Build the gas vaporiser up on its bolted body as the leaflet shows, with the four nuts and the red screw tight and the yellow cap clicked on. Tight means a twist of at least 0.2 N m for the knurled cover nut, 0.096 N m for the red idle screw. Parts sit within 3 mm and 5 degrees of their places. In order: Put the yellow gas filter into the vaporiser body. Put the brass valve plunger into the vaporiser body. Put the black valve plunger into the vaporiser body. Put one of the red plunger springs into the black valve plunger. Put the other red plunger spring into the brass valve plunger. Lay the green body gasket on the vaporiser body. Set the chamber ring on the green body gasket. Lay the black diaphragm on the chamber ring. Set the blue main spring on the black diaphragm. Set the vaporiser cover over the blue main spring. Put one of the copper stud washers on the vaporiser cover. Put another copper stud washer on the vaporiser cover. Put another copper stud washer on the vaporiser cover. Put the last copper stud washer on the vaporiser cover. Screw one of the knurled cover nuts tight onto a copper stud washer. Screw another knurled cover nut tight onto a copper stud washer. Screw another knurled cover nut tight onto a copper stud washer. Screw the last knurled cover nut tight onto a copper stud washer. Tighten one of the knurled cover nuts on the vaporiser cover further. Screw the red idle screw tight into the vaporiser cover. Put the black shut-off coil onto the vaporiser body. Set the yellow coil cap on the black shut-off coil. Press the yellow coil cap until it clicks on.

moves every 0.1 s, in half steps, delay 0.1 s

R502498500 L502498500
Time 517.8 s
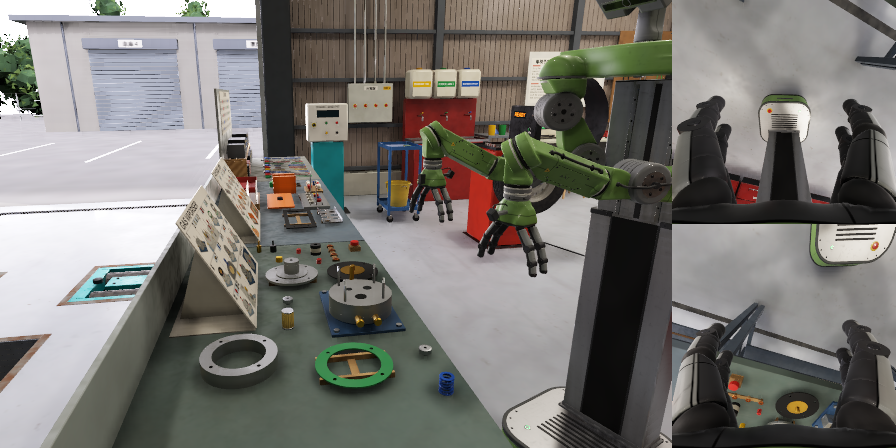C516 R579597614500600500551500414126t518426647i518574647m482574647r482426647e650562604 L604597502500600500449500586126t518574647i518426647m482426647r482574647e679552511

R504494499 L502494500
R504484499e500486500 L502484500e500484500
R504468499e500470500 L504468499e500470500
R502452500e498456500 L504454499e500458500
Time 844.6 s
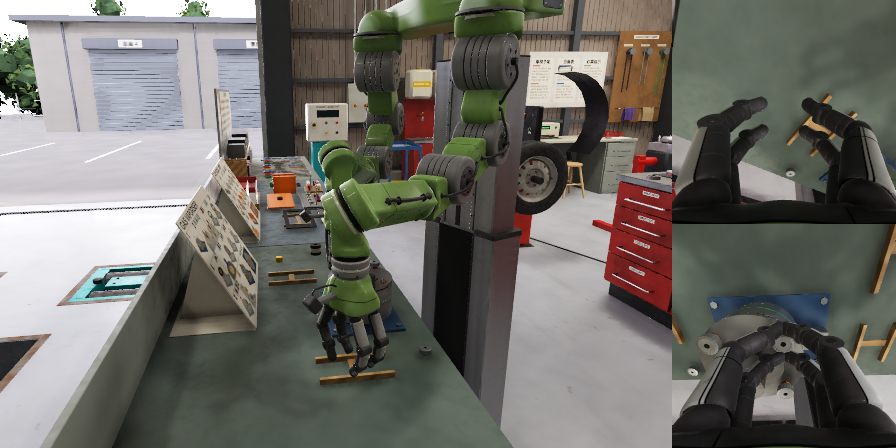C516 R502601510500600500496500600000t519495646i518502646m482504646r482497645e529550582 L507606415500600500435500576037t519527646i518474647m482474647r482527646e557542474

R500498502500618500500
R500498502500618500500
R500498502500620500500
R500498502500618500500
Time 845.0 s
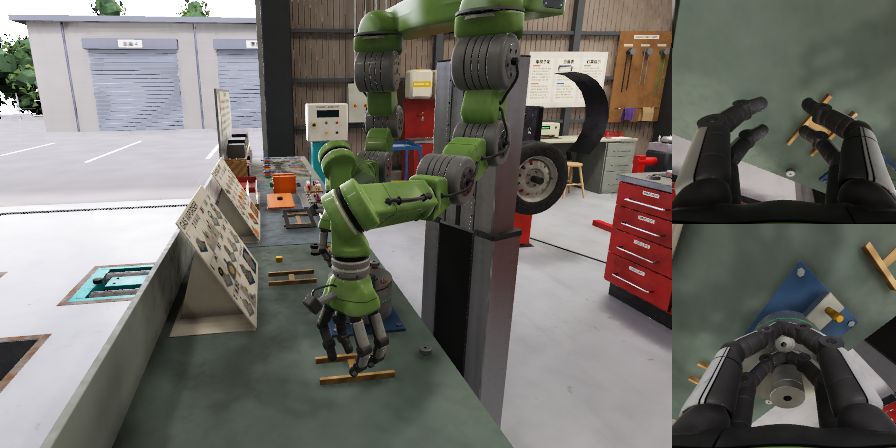C516 R502601510500600500572500570000t519495646i518502646m482504646r482497645e529554581 L507606415500600500435500576037t519527646i518474647m482474647r482527646e557542474

R501498504500618500500m500481490
R501498504500618500500
R500498502500618500500
R500500502502618500500t499511495i500484492m500484492r500514493
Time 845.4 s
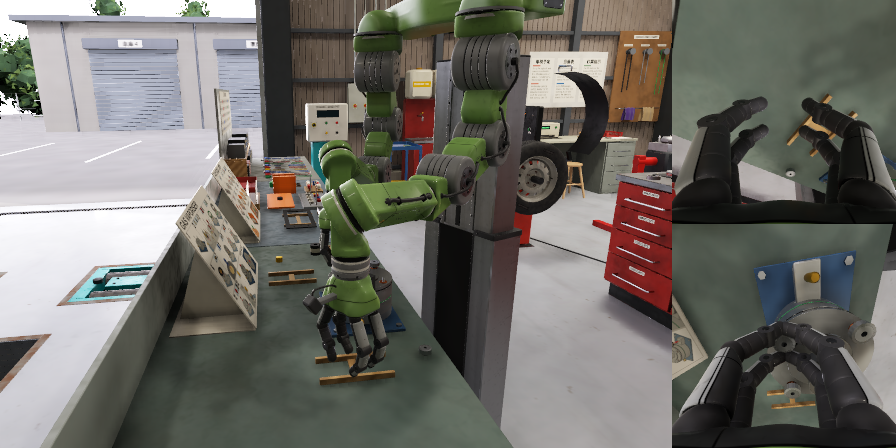C516 R502601510500600500600500493000t519496646i518502646m482505646r482497645e529558581 L507606415500600500435500576037t519527646i518474647m482474647r482527646e557542474

R501498504502618500500t499510496i500486493m500486493r500512494
R501498504500618500500t499511495i500484491m500484492r500514493
R500500502500620500500t500512493i500482489m500482490r500516491
R500498502500618500500t500513493i500481489m500481490
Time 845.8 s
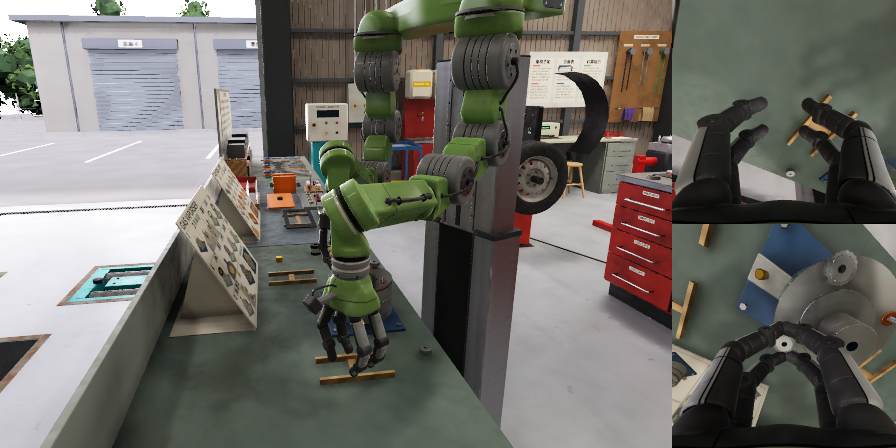C516 R502601510500600500561500421000t519496646i518503647m482505646r482497645e528561579 L507606415500600500435500576037t519527646i518474647m482474647r482527646e557542474

R501498504500618500500e500504498
R501498504500618500500
R500498502500620500500r500517491e500498502
R500498502498618500500m500480489
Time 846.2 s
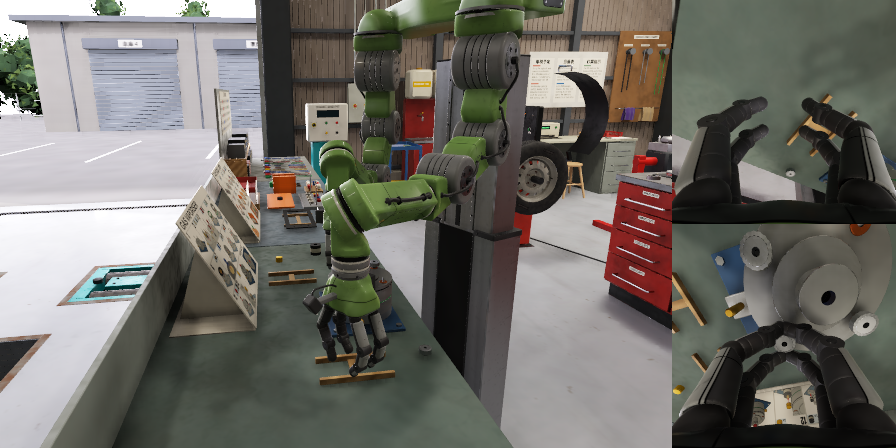C516 R502601510500600500482500402000t519496646i518503646m482505646r482498645e528563579 L507606415500600500435500576037t519527646i518474647m482474647r482527646e557542474

R501498504498618500500e500500500
R501498504500618500500
R500498502500618500500
R500498502500590500500
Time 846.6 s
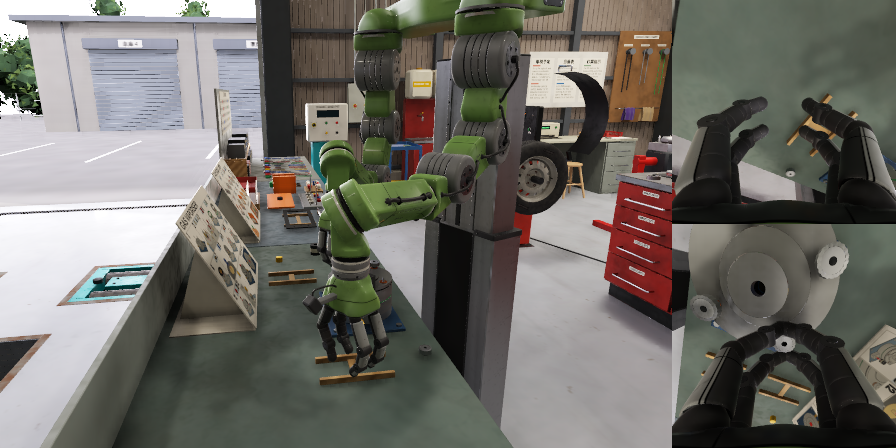C516 R502601510500600500415500448000t519496646i518503646m482505646r482497645e528563579 L507606415500600500435500576037t519527646i518474647m482474647r482527646e557542474

R501498504500544500500
hold
Rt499509496i500487493m500486493r500512494
Rt499511495i500485492m500485492r500513493
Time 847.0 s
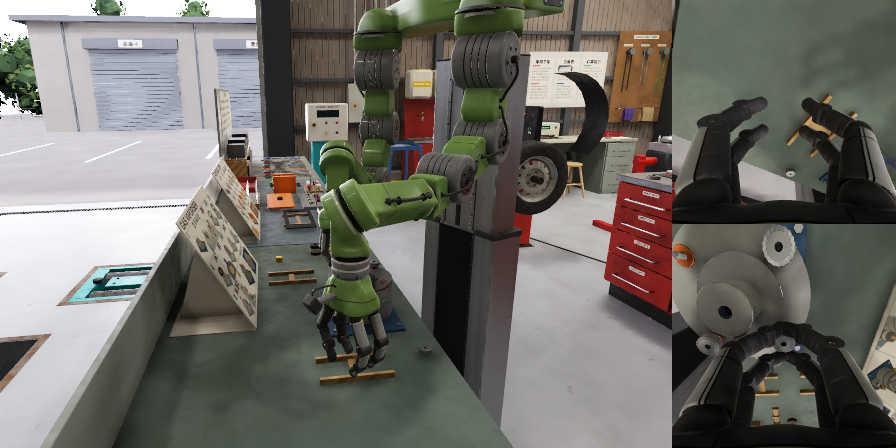C516 R502601510500600500401500486000t519496646i518503646m482505646r482497646e528564579 L507606415500600500435500576037t519527646i518474647m482474647r482527646e557542474

Rt499509495i500487493m500486493r500512494
Rt500509496i500487494m500487494r500511495
R500494502t500505497i500493496m500492496r500506496
R500490502500490500500t500498499i500502499m500501499r500497499
R501486504500448500500t499493500i500508500m500506500r500492500
R503484504498404500500i500509501m500508501r500491502
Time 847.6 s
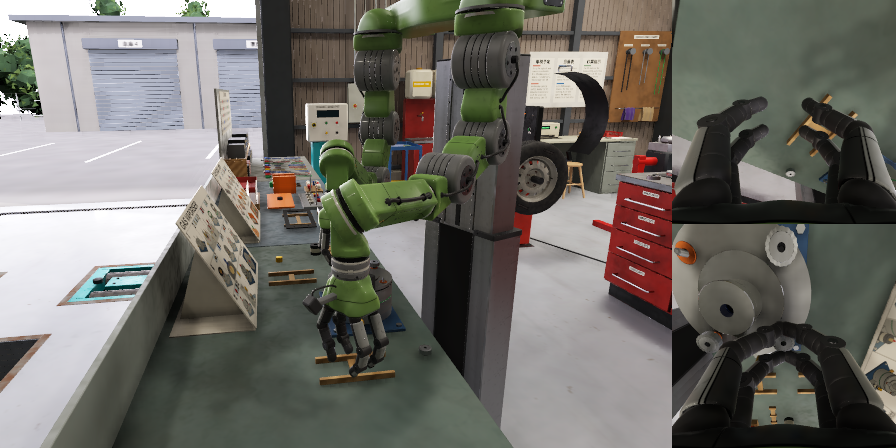C516 R502600510500600500402500480000t519495645i518504645m482505645r482496645e528564578 L507606415500600500435500576037t519527646i518474647m482474647r482527646e557542474

R503486504500380500500t499494501i500509501m500507501r500493501e501474506
R500490502500376500500t500498501i500504501m500503501r500497501e501468506
R500494502500376500500i500501500e501470506
R500498502500376500500t500501500i500499500r500501500
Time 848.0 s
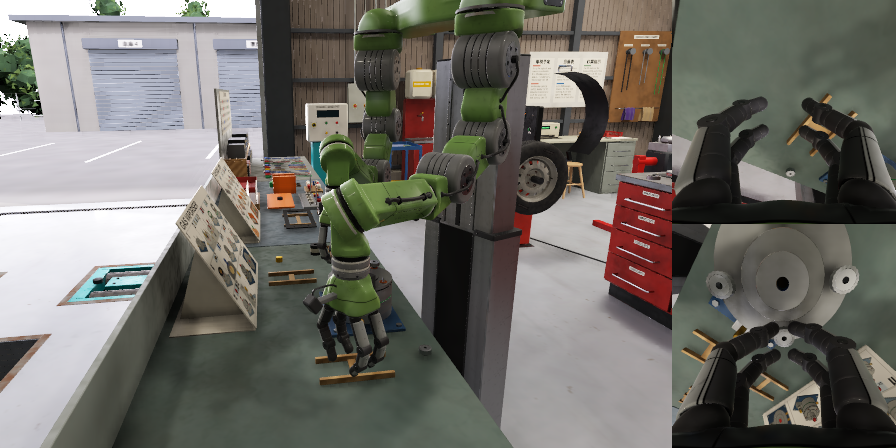C516 R502598510500600500459500409009t518488647i518513647m482512647r482488647e528558580 L507606415500600500435500576037t519527646i518474647m482474647r482527646e557542474

R500500502500376500500t500501500m500499500r500501500
R500500502500376500500
R501500504500376500500
R503500504500376500500
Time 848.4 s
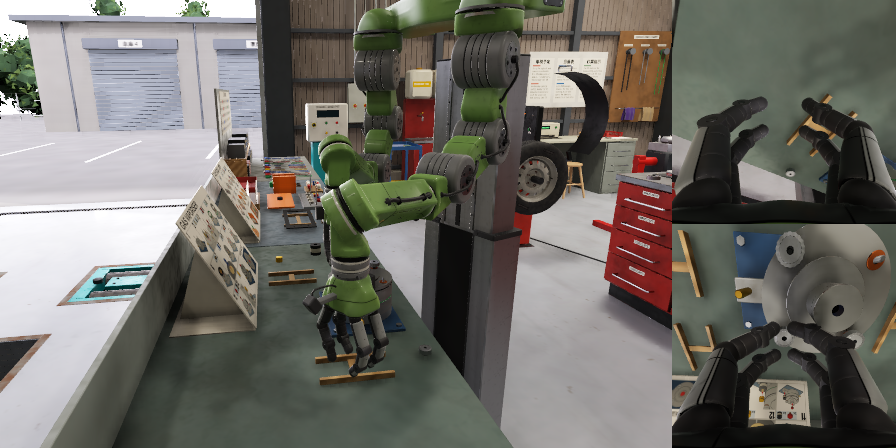C516 R502598510500600500545500411007t518489647i518512646m482511647r482488647e529554580 L507606415500600500435500576037t519527646i518474647m482474647r482527646e557542474

R503506504500378500500
R500512502500376500500
R500514502500376500500
R500512502500386500500e501482506
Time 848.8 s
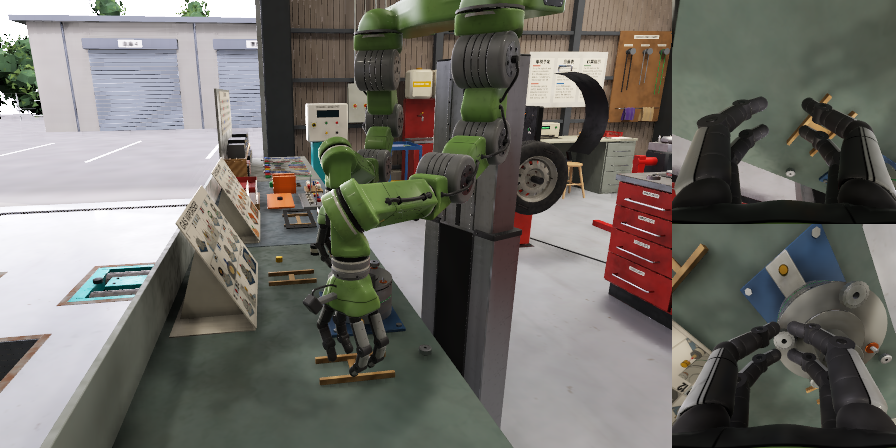C516 R502599510500600501594500467007t518489647i518512646m482511647r482488647e529552581 L507606415500600500435500576037t519527646i518474647m482474647r482527646e557542474

R503508504500430500500m500503500
R505506503500474500500
R505502503m500505501
Rm500507502
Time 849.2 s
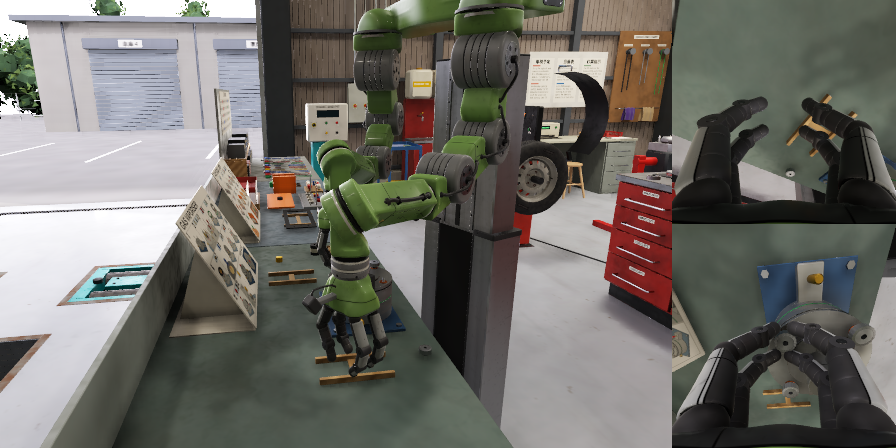C516 R502601510500600500600500509007t518489647i518512646m482507645r482488647e529550582 L507606415500600500435500576037t519527646i518474647m482474647r482527646e557542474

Rm500508503
Rm500508503
Rm500509503
hold
Rm500508502
Rm500508502
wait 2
Rm500507501
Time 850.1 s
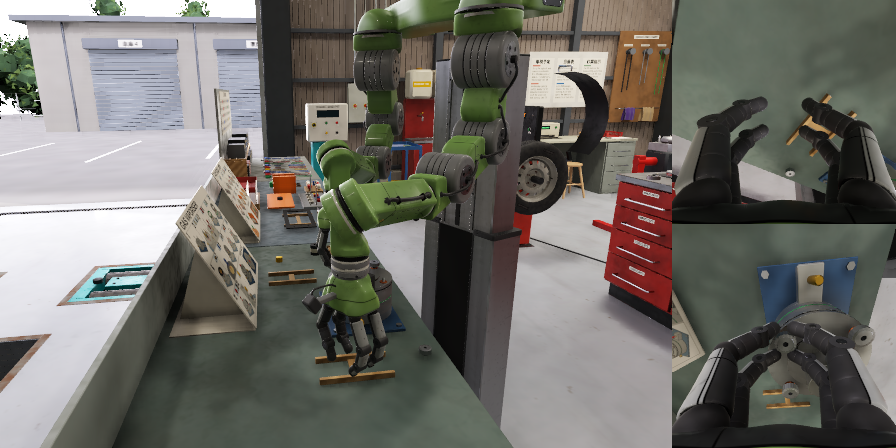C516 R502601511500600500600500509007t518489647i518512646m482512647r482488647e529550582 L507606415500600500435500576037t519527646i518474647m482474647r482527646e557542474

Rt500504500i500497500m500497500r500504500
Rt500506500i500496500m500494499r500505500
Rt500506500i500495500m500494499r500505500
Ri500495500m500493499r500500499
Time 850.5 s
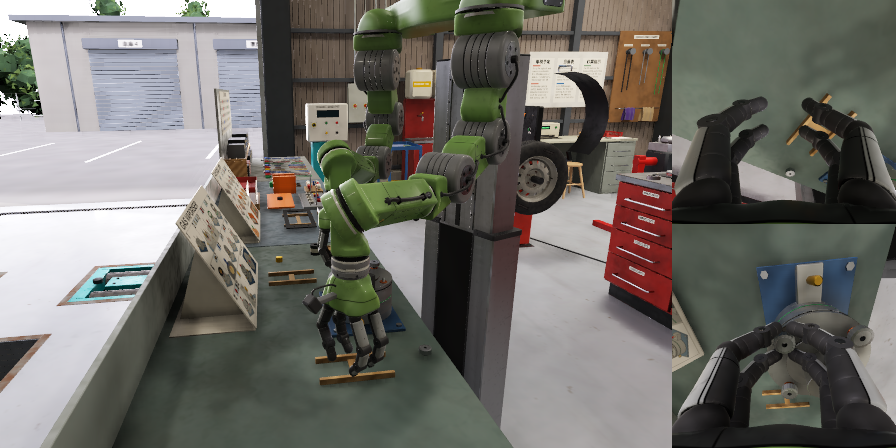C516 R502601511500600500600500510001t518492647i518510646m482511647r482490647e529550582 L507606415500600500435500576037t519527646i518474647m482474647r482527646e557542474

R502500502500516500500t500502499i500498499m500497499r500504498
R502500502500560500500t500507496i500491495m500490495r500511495
R502500502500600500500t500512494i500484492m500484492r500518492
R502500502502620500500t500513493i500482490m500481490r500521490
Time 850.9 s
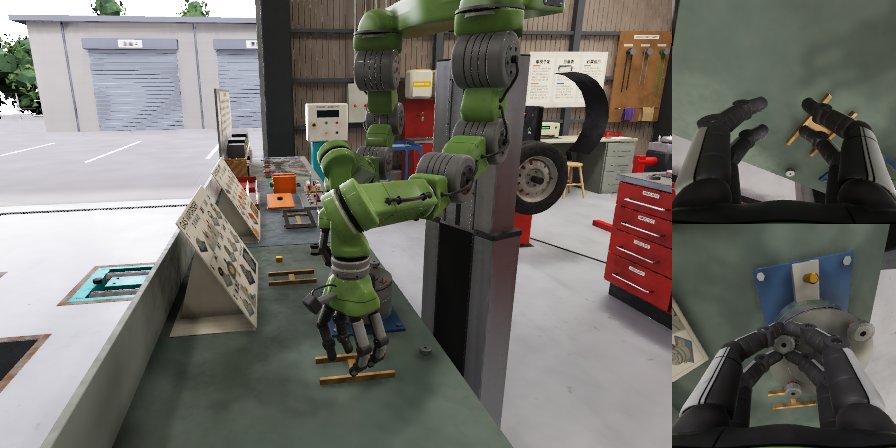C516 R502601511501600500600499494000t518495647i518507646m482507647r482492646e529551582 L507606415500600500435500576037t519527646i518474647m482474647r482527646e557542474

R502500502502624502500t500511494i500484492m500485492r500516492
R503498504500624502500t500513493i500482491m500484491r500516491
R503496504500622500500t500512494r500515492
R501498504500620500500
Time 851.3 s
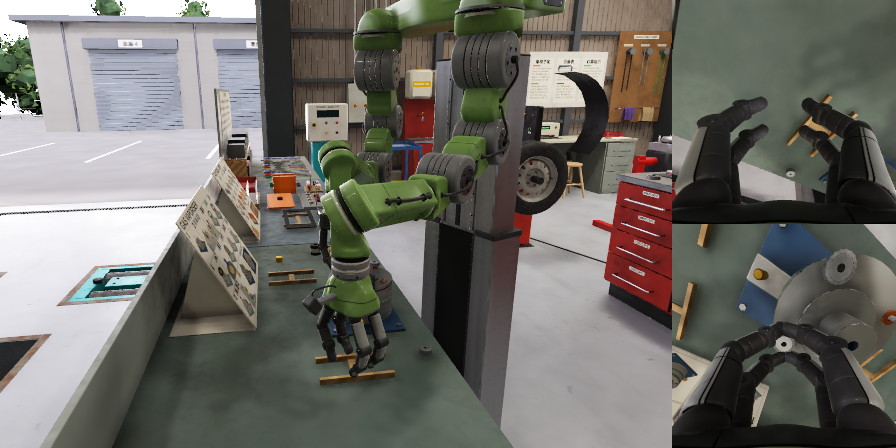C516 R502601510500600500560500420000t519496646i518503644m482504645r482498644e529555581 L507606415500600500435500576037t519527646i518474647m482474647r482527646e557542474

R501498504500622500500
R502498502500622500500
R500498502500622500500
R501498504500620500500
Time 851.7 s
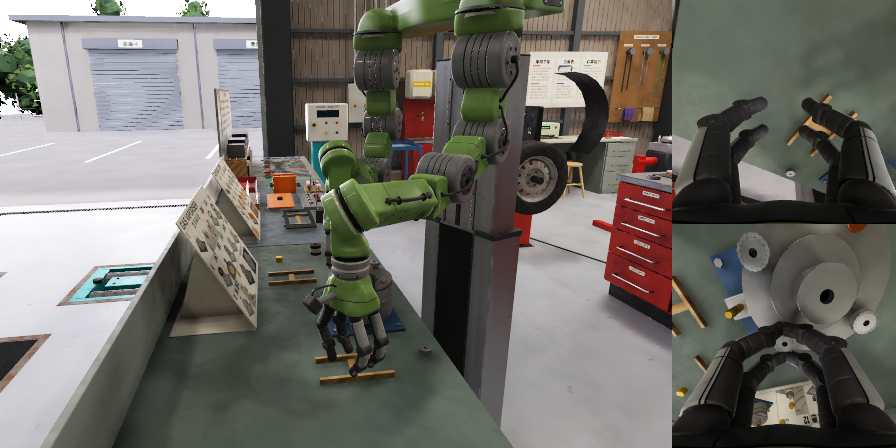C516 R502601510500600500478500402000t519496646i518503644m482505645r482498644e529558580 L507606415500600500435500576037t519527646i518474647m482474647r482527646e557542474

R501498504500620500500m500483491
R500498502500620500500
R500498502500606500500
R501498504500564502500
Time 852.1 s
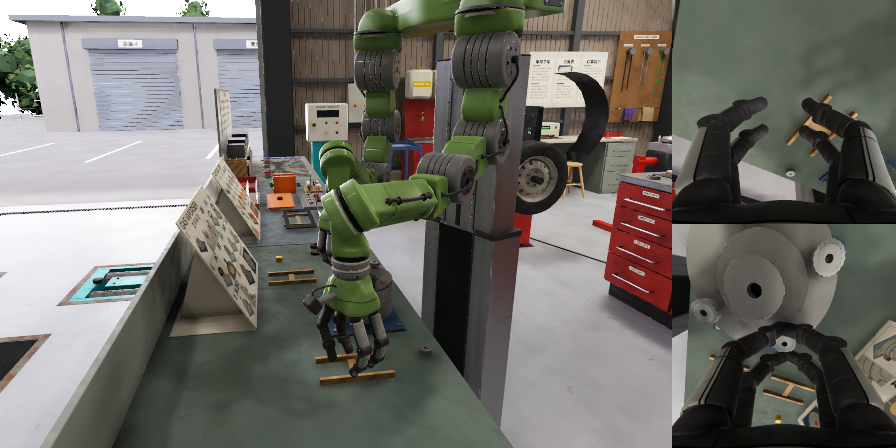C516 R502601510500600500412500452000t519496646i518503644m482506645r482498644e528562579 L507606415500600500435500576037t519527646i518474647m482474647r482527646e557542474

Ri500486493m500483492
Rt500510495i500491495m500487494r500509495
Rt500512494i500489494m500485492r500511494
R501498504498500500500t499511495i500490495m500486493
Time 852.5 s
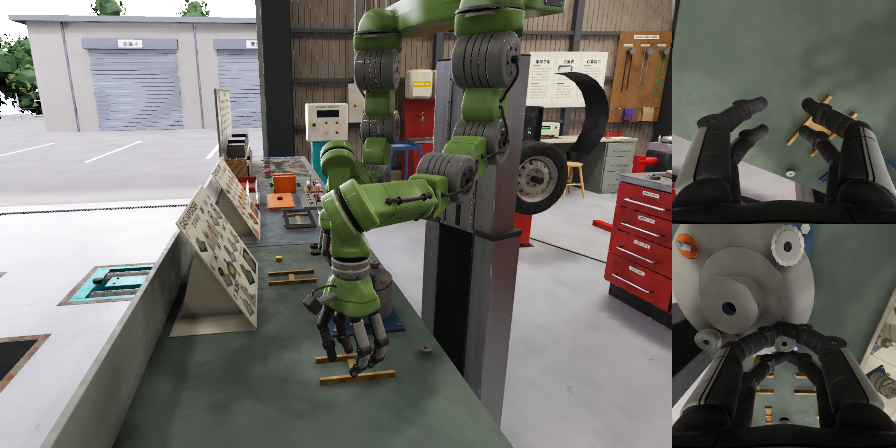C516 R502601510500600500402500479000t519495646i518502644m482506646r482499644e528563579 L507606415500600500435500576037t519527646i518474647m482474647r482527646e557542474

R501496504t499502497i500498498m500494496r500502498
R501492504t499490499i500511501m500507499r500488501
R501482504t500484500i500518502m500515500r500481502
R501476504500486500500t500483502i500520503m500514502r500481503
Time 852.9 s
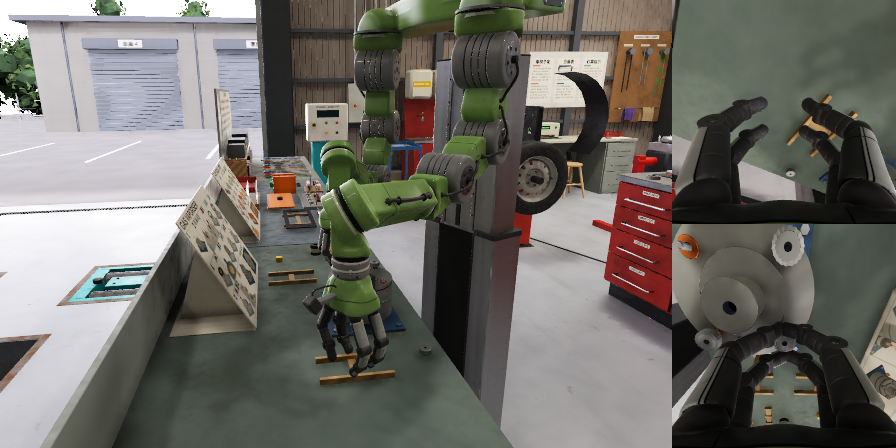C516 R502601510500600500402499479000t518494645i518504644m482507645r482496644e528563579 L507606415500600500435500576037t519527646i518474647m482474647r482527646e557542474

R501484504500446500500t500491501m500510502e500478498
R500494502500406500500i500505501m500504501r500495501e500476502
R500500502500388500500r500499500
R498500502500386500500t500501500i500499500
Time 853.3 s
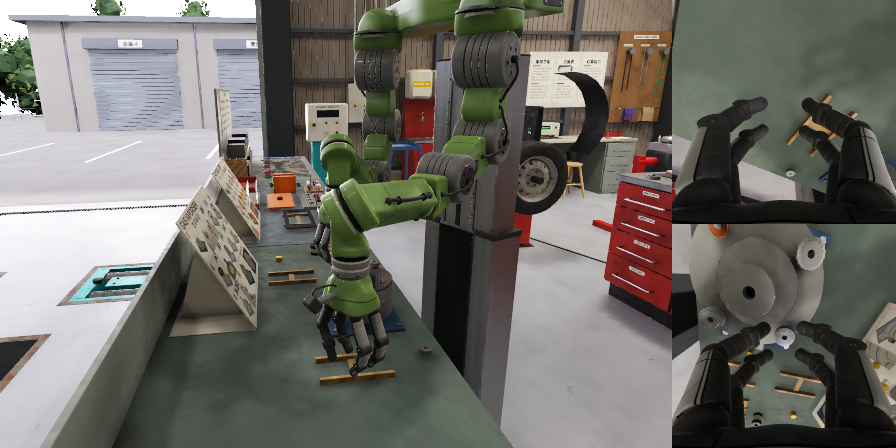C516 R502597511500600500415499447029t518478647i518522647m482521647r482478647e528559579 L507606415500600500435500576037t519527646i518474647m482474647r482527646e557542474

R493500504500386500500
R486498503500384500500
R485498497500384500500
R486500493500386500500
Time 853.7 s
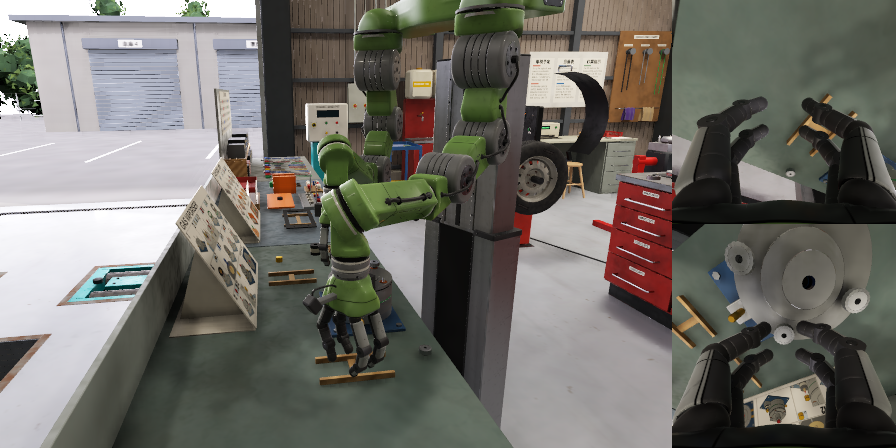C516 R501598511500600500481500402027t518479647i518522647m482521647r482478647e528556580 L507606415500600500435500576037t519527646i518474647m482474647r482527646e557542474

R491500487500386500500
R498500488500398500500e496478491
R501502494500440500500
R502506500500478500500
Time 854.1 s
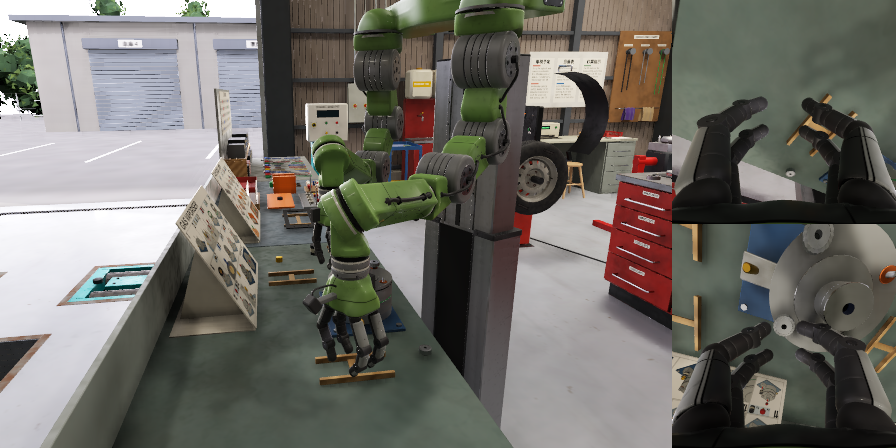C516 R499598508501600500556500417027t518479647i518522647m482521647r482478647e527552578 L507606415500600500435500576037t519527646i518474647m482474647r482527646e557542474

R502510502
R505510503
Ri500503501
Ri500504501
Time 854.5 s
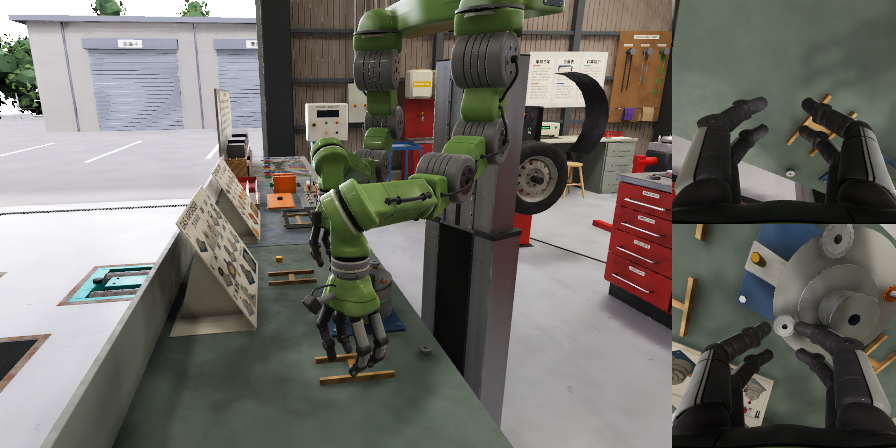C516 R499599508501600500564499423024t518479647i518519646m482521647r482478647e527552577 L507606415500600500435500576037t519527646i518474647m482474647r482527646e557542474

Ri500505501
hold
Ri500506501
hold
Ri500507501
Rt500503500i500503501m500496500r500504500
Rt500505500i500502501m500495500r500505500
R504502501t500505500m500494500r500505500
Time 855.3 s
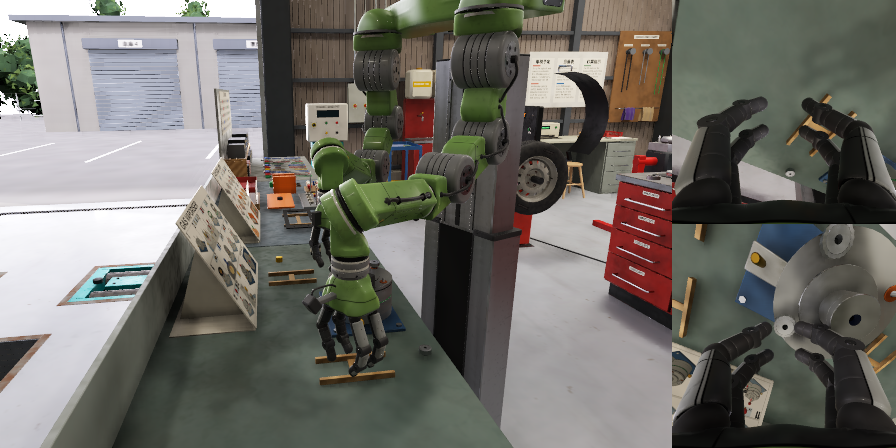C516 R498599508501600500564499423023t518481647i518519646m482520647r482480647e527552578 L507606415500600500435500576037t519527646i518474647m482474647r482527646e557542474

Rt500505500m500494500r500505500
Rt500500499m500494500r500505500
Rm500494500r500505500
Rm500494500r500505500
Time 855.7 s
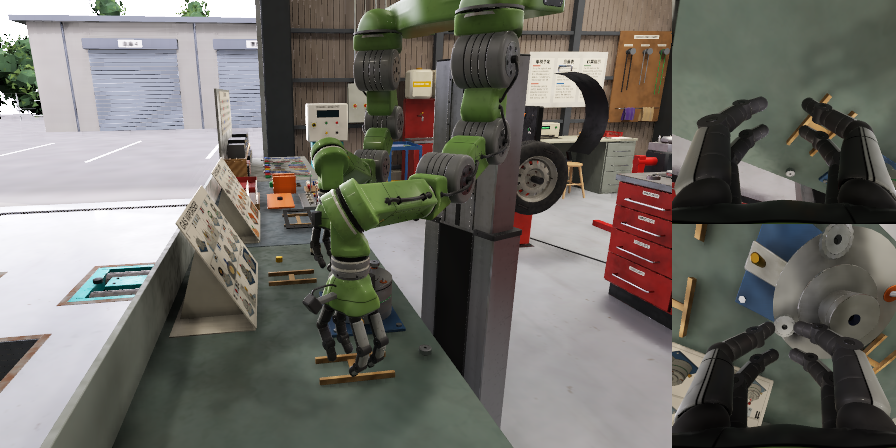C516 R499599508501600500564499423020t518482646i518519646m482512647r482487647e527552577 L507606415500600500435500576037t519527646i518474647m482474647r482527646e557542474

Rt500499501m500494500r500505500
Rt500499501m500494500r500506500
Rr500506499
R503502504500502502500t500507498i500492498m500491496r500509496
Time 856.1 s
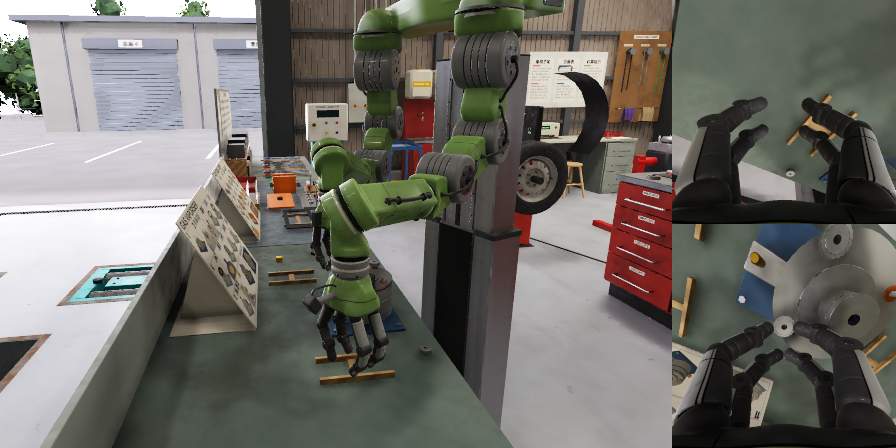C516 R499599508501600500564499423021t518481647i518518646m482506647r482492647e527552577 L507606415500600500435500576037t519527646i518474647m482474647r482527646e557542474

Rm500491495
Ri500491497m500491495r500508496
Rt500506498i500492498
Ri500493498
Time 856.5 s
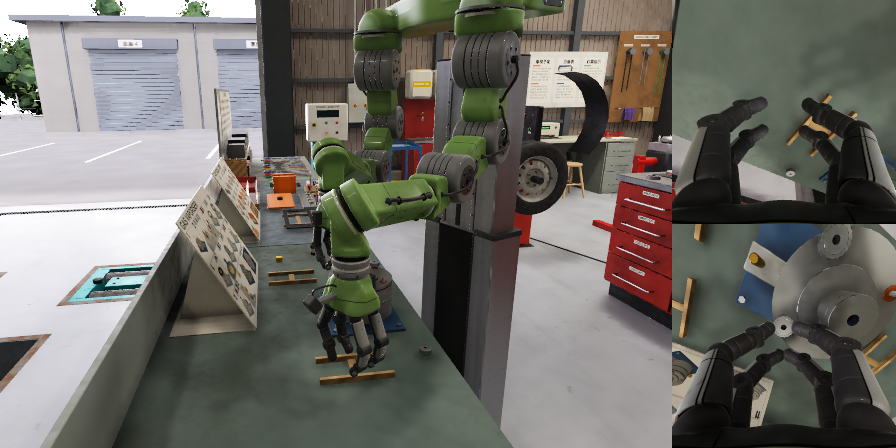C516 R499599507501600500564500423017t518483647i518516646m482505646r482493646e527552578 L507606415500600500435500576037t519527646i518474647m482474647r482527646e557542474

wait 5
R501506504500502500500
R501510504500504500500
R501512506500508500500
R499516506500516502500
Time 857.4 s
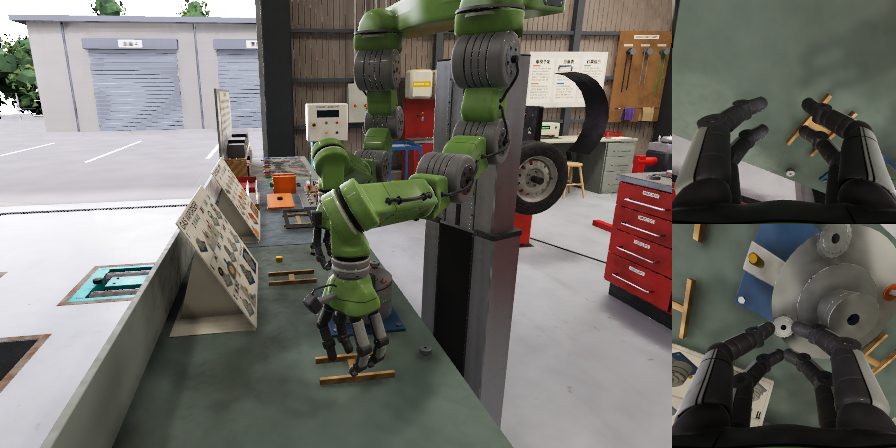C516 R499599507501600500563499422017t518483647i518516645m482505646r482493646e527552577 L507606415500600500435500576037t519527646i518474647m482474647r482527646e557542474

R498514511500552502500
R495514517500590502500
R496512521500610500500
R498510523500614500500t501510497i500491498m500489495r500510496
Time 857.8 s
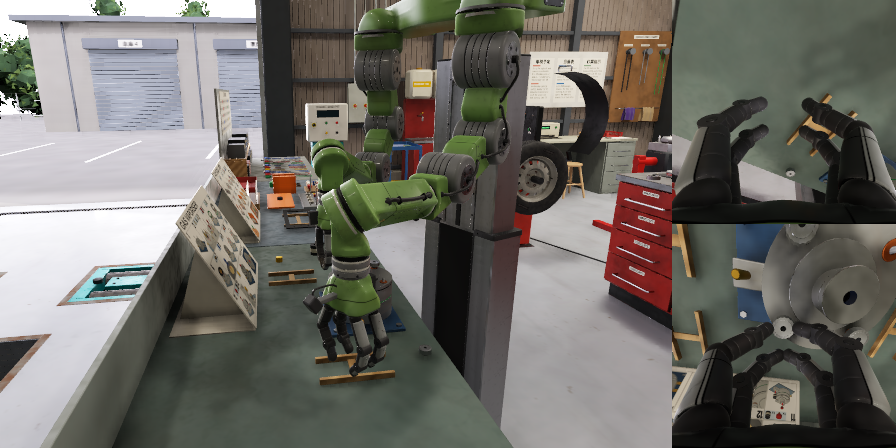C516 R498600509501600500525500403020t518482647i518518646m482505646r482493646e527554578 L507606415500600500435500576037t519527646i518474647m482474647r482527646e557542474

R502506522500616502500i500487497m500488495r500511495
R506502519500608502500t500510496i500485495m500487494r500513494
R507502513500572500500t500511496i500483494m500486493r500514493
Rt501512496i500482493m500484492r500515493
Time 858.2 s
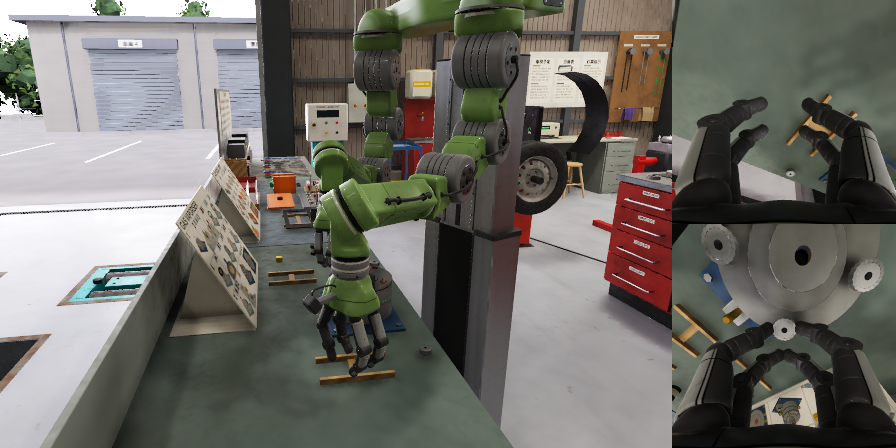C516 R498601513500600499452499412020t518483647i518519647m482505646r482493646e528558581 L507606415500600500435500576037t519527646i518474647m482474647r482527646e557542474

Rt501512495i500480492m500483491r500516492
Rt501513495i500479492m500482490r500517491
R501500504500506502500t501514494i499478491m500481489r500519490
R504500507500530502500t501515494i499477491m500480489r500520490
R506502509500554500500t501516493i499476490m500479488r500521489
